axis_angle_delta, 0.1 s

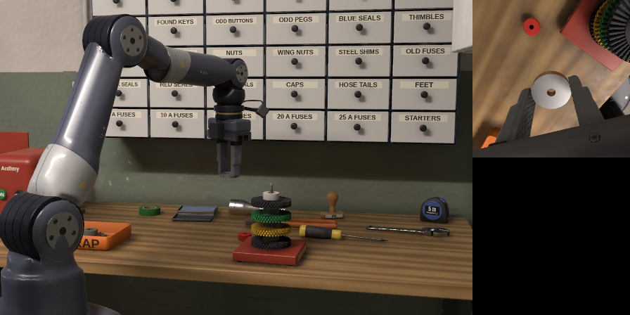R 553 -117 180, 0 0 -100, -47 -88 0, 40. Camera -778 -781 406, 89 43 -13, 44 -90 0

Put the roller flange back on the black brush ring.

position: -1.1 -3.9 2.5; rotation: 0.11 0.99 0.00 0.1; gripper: 3.1
